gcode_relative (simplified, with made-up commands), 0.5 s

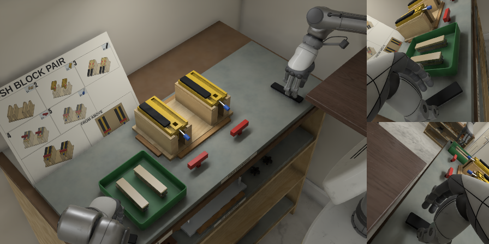R 511 -500 72, 0 0 -100, -4 100 0, 38, tips 14 23 134, 26 77 136, 7 78 135, -11 43 71. L 537 254 70, 0 0 -100, -58 82 0, 37, tips 14 -24 134, 25 -77 136, 7 -77 135, -11 -43 71. Base. Camera -17 533 1127, 48 -47 -74, -70 -71 -1

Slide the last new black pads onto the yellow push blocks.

T1 G91 G1 X0.0 Y0.0 Z0.0 A0.0 B0.0 C0.0 S37.6
T2 G91 G1 X1.4 Y-0.7 Z-26.2 A0.0 B0.0 C0.0 S37.5
